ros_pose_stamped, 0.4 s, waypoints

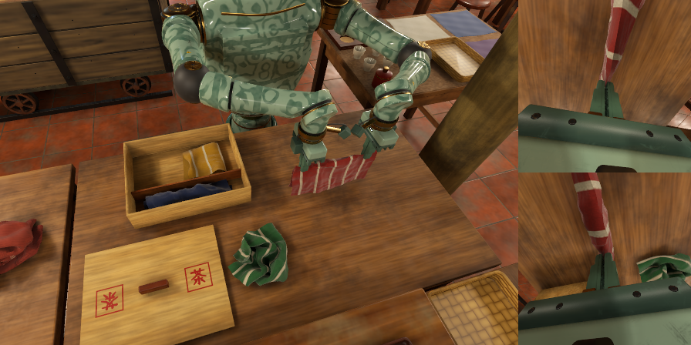R 535 2 144, 1 -1 -100, 100 0 1, 2. L 539 199 142, 0 0 -100, -100 0 0, 2. Base. Camera 1003 -285 813, -57 19 -80, 28 96 3
right_pose: {position: {x: 0.5353, y: 0.0018, z: 0.1442}, orientation: {x: 0.709, y: 0.705, z: 0.002, w: 0.007}}
right_gripper: {position: 0.0024}
left_pose: {position: {x: 0.5391, y: 0.1988, z: 0.1424}, orientation: {x: -0.707, y: 0.707, z: -0.002, w: 0.001}}
left_gripper: {position: 0.0023}
base: {forward: 0.0000, left: 0.0000, turn_left: 0.000}

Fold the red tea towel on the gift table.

right_pose: {position: {x: 0.5352, y: 0.0017, z: 0.1441}, orientation: {x: 0.709, y: 0.705, z: 0.001, w: 0.008}}
right_gripper: {position: 0.0040}
left_pose: {position: {x: 0.5391, y: 0.1991, z: 0.1424}, orientation: {x: -0.707, y: 0.707, z: -0.001, w: 0.002}}
left_gripper: {position: 0.0042}
